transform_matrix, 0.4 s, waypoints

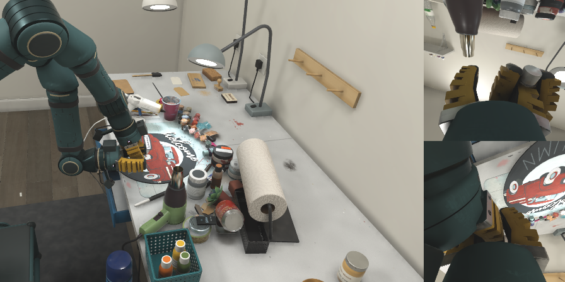R 582 -44 151, 37 -5 -93, 14 99 0, 19. L 585 -85 174, 97 -21 9, 22 98 0, 52. Camera 382 -951 844, 36 75 -55, 93 -35 13
right matrix: -0.917 0.144 0.372 0.582 0.135 0.990 -0.053 -0.044 -0.375 0.002 -0.927 0.151; gripper: 0.019
left matrix: 0.089 0.215 0.972 0.585 -0.018 0.977 -0.214 -0.085 -0.996 0.002 0.091 0.174; gripper: 0.052

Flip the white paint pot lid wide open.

right matrix: -0.919 0.137 0.370 0.582 0.128 0.991 -0.049 -0.044 -0.373 0.003 -0.928 0.151; gripper: 0.012
left matrix: 0.088 0.216 0.972 0.581 -0.018 0.976 -0.215 -0.084 -0.996 0.002 0.090 0.174; gripper: 0.050
